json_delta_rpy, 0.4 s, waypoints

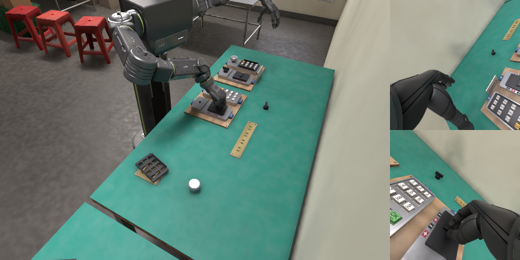R 443 -1 55, 2 3 -100, 94 33 3, 6, tips 12 29 104, 18 46 105, 7 47 105, -8 36 47, -18 35 43. L 328 465 264, 0 0 -100, -100 0 0, 81, tips 13 10 103, 18 -89 104, 3 -90 105, -11 -90 102, -24 -88 86. Base. Camera 985 -664 763, -50 48 -72, 69 73 0

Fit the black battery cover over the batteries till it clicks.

{"right": {"position": {"x": 0.0, "y": 0.0, "z": -4.0}, "rotation": {"roll": 0.0, "pitch": 0.0, "yaw": 1.7}, "grip": 0.00, "thumb": {"thumb_x": 4.1, "thumb_y": 28.1, "thumb_z": -13.0}, "index": {"index_x": -2.4, "index_y": -19.2, "index_z": -9.7}, "middle": {"middle_x": -2.1, "middle_y": -10.4, "middle_z": -6.0}, "ring": {"ring_x": -0.1, "ring_y": -0.7, "ring_z": 0.4}, "little": {"little_x": 0.3, "little_y": 0.0, "little_z": 0.0}}, "left": {"position": {"x": -0.1, "y": -0.5, "z": 0.1}, "rotation": {"roll": 0.1, "pitch": 0.0, "yaw": 0.0}}, "base": {"forward": -0.7, "left": 0.3, "turn_left": 0.0}}
